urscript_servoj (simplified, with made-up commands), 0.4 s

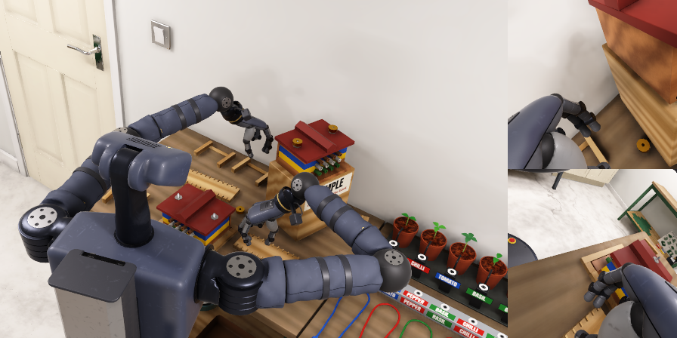R joints 91 69 -88 121 121 -69 -54, 379 -196 93, 0 0 -100, -19 98 0, 36, tips 15 21 124, 24 72 125, 6 72 125, -10 40 66, -22 39 60. L joints 95 -2 -81 40 97 -62 5, 680 -110 170, -15 -19 -97, -77 64 -1, 40, tips 15 -20 124, 24 -74 125, 6 -75 125, -10 -40 66, -22 -39 59. Torso joints 619. Base. Camera -672 -394 1153, 78 17 -61, 26 -96 7
right: servoj([1.5942, 1.2075, -1.5347, 2.1108, 2.1168, -1.2052, -0.9406])
right: rq_move(159)
right: set_thumb([0.015, 0.021, 0.124])
right: set_index([0.024, 0.072, 0.125])
right: set_middle([0.006, 0.072, 0.125])
right: set_ring([-0.010, 0.040, 0.066])
right: set_little([-0.022, 0.039, 0.060])
left: servoj([1.6618, -0.0294, -1.4072, 0.7060, 1.6955, -1.0776, 0.0928])
left: rq_move(149)
left: set_thumb([0.015, -0.020, 0.124])
left: set_index([0.024, -0.074, 0.125])
left: set_middle([0.006, -0.075, 0.125])
left: set_ring([-0.010, -0.040, 0.066])
left: set_little([-0.022, -0.039, 0.059])
set_torso([0.619])
set_base([0.000, 0.000, 0.0000])

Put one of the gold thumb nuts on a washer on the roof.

right: servoj([1.5960, 1.2091, -1.5330, 2.1097, 2.1202, -1.2083, -0.9419])
right: set_middle([0.006, 0.073, 0.126])
right: set_little([-0.021, 0.040, 0.059])
left: servoj([1.5772, 0.0132, -1.4692, 0.8507, 1.6369, -0.9630, 0.1960])
left: set_thumb([0.015, -0.019, 0.124])
left: set_index([0.024, -0.073, 0.125])
left: set_middle([0.007, -0.075, 0.125])
left: set_little([-0.021, -0.039, 0.059])
set_torso([0.618])
set_base([0.000, 0.000, -0.0001])
